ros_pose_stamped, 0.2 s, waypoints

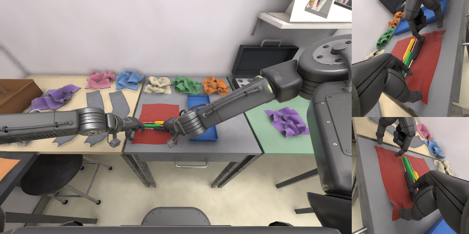R 423 24 814, 2 1 -100, 78 63 2, 28, tips 13 11 104, 13 67 105, 5 37 63, -8 34 55, -17 33 50. L 424 166 814, 2 -2 -100, -75 66 -2, 26, tips 13 -12 105, 13 -65 105, 5 -37 62, -8 -34 55, -17 -33 50. Base. Head 0 49. Camera 131 1 1268, 66 0 -75, 0 -100 0
right_pose: {position: {x: 0.4231, y: 0.0239, z: 0.8140}, orientation: {x: 0.432, y: 0.902, z: 0.007, w: 0.006}}
right_gripper: {position: 0.0282}
right_thumb: {thumb_x: 0.0128, thumb_y: 0.0112, thumb_z: 0.1044}
right_index: {index_x: 0.0127, index_y: 0.0675, index_z: 0.1054}
right_middle: {middle_x: 0.0052, middle_y: 0.0366, middle_z: 0.0628}
right_ring: {ring_x: -0.0083, ring_y: 0.0339, ring_z: 0.0555}
right_little: {little_x: -0.0175, little_y: 0.0326, little_z: 0.0496}
left_pose: {position: {x: 0.4242, y: 0.1665, z: 0.8144}, orientation: {x: -0.413, y: 0.910, z: -0.011, w: 0.004}}
left_gripper: {position: 0.0259}
left_thumb: {thumb_x: 0.0129, thumb_y: -0.0124, thumb_z: 0.1046}
left_index: {index_x: 0.0130, index_y: -0.0652, index_z: 0.1054}
left_middle: {middle_x: 0.0054, middle_y: -0.0367, middle_z: 0.0625}
left_ring: {ring_x: -0.0081, ring_y: -0.0336, ring_z: 0.0548}
left_little: {little_x: -0.0174, little_y: -0.0327, little_z: 0.0501}
base: {forward: 0.0000, left: 0.0000, turn_left: 0.000}
head: {pan: 0.001, tilt: 0.852}

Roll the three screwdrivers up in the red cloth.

right_pose: {position: {x: 0.4251, y: 0.0258, z: 0.8067}, orientation: {x: 0.430, y: 0.903, z: 0.012, w: 0.005}}
right_gripper: {position: 0.0284}
right_thumb: {thumb_x: 0.0129, thumb_y: 0.0103, thumb_z: 0.1045}
right_index: {index_x: 0.0124, index_y: 0.0679, index_z: 0.1054}
right_middle: {middle_x: 0.0049, middle_y: 0.0366, middle_z: 0.0628}
right_ring: {ring_x: -0.0084, ring_y: 0.0342, ring_z: 0.0557}
right_little: {little_x: -0.0172, little_y: 0.0326, little_z: 0.0494}
left_pose: {position: {x: 0.4308, y: 0.1636, z: 0.8076}, orientation: {x: -0.413, y: 0.910, z: -0.014, w: 0.005}}
left_gripper: {position: 0.0286}
left_thumb: {thumb_x: 0.0129, thumb_y: -0.0104, thumb_z: 0.1047}
left_index: {index_x: 0.0130, index_y: -0.0672, index_z: 0.1054}
left_middle: {middle_x: 0.0055, middle_y: -0.0367, middle_z: 0.0628}
left_ring: {ring_x: -0.0081, ring_y: -0.0336, ring_z: 0.0552}
left_little: {little_x: -0.0172, little_y: -0.0327, little_z: 0.0504}
base: {forward: -0.0002, left: 0.0001, turn_left: 0.000}
